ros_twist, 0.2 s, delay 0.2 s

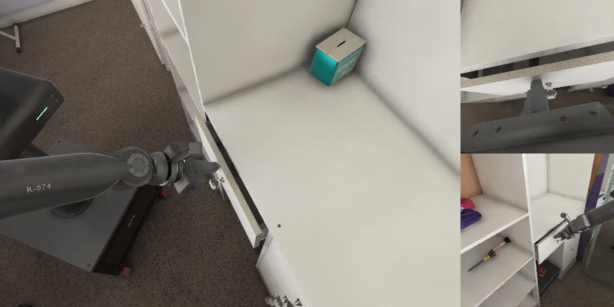R 654 132 758, 45 53 -72, 75 -66 -1, 0. Camera 815 -102 1336, -20 43 -88, 94 34 -5

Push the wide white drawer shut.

twist: {linear: {x: 0.025, y: 0.029, z: 0.000}, angular: {x: 0.00, y: 0.00, z: 0.00}}
gripper: {position: 0.000}
